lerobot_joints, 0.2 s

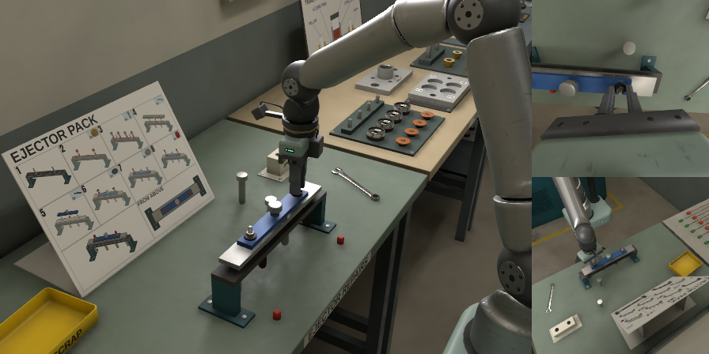R joints 33 24 22 104 -11 53 -16, 515 -132 140, 0 0 -100, 17 -99 0, 20. Torso joints 516. Camera 10 841 795, 44 -74 -50, -86 -52 1
{"j1.pos": 32.9, "j2.pos": 24.4, "j3.pos": 21.7, "j4.pos": 104.2, "j5.pos": -11.0, "j6.pos": 53.4, "j7.pos": -15.9, "grip.pos": 18, "t1.pos": 516.2}

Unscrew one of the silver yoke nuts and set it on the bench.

{"j1.pos": 28.0, "j2.pos": 23.8, "j3.pos": 15.6, "j4.pos": 104.1, "j5.pos": -7.8, "j6.pos": 53.1, "j7.pos": 7.5, "grip.pos": 18, "t1.pos": 516.3}
